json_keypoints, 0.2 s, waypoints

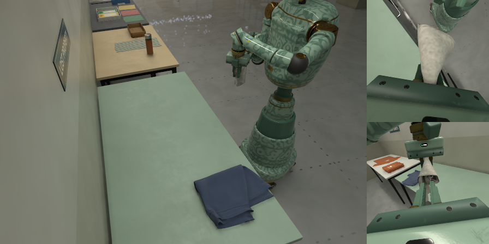R 383 98 1187, 68 70 -22, 73 -67 12, 12. L 462 179 1151, -7 -8 -99, -72 69 0, 13. Base. Camera 999 1274 1791, -16 -76 -63, -97 24 -3
{"right": {"points": [301.8, 13.9, 1213.7, 371.7, 108.5, 1185.0, 395.1, 87.0, 1188.9]}, "left": {"points": [470.2, 187.7, 1270.0, 449.9, 190.0, 1150.6, 473.7, 167.3, 1150.6]}, "base": [0.0, 0.0, 0.000]}

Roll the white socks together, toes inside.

{"right": {"points": [302.6, 13.7, 1213.6, 372.5, 108.3, 1184.8, 395.9, 86.8, 1188.6]}, "left": {"points": [471.1, 187.5, 1269.7, 452.0, 188.5, 1150.3, 473.1, 168.4, 1150.4]}, "base": [-38.0, 12.8, 0.030]}
